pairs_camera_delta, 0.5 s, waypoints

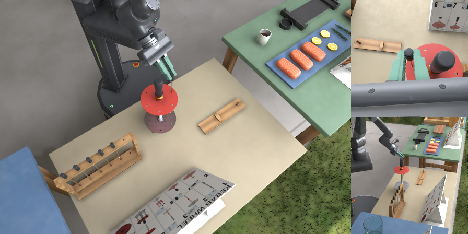R -17 -145 804, 50 74 44, -67 66 -35, 12. Base. Camera 1000, 3 -45 -89

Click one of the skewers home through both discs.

position x=-3 y=+29 z=+58 rotation rx=+0.2 ry=+0.0 rz=+0.0 grip=-12 | base forward=+0 left=+0 turn_left=+0.0
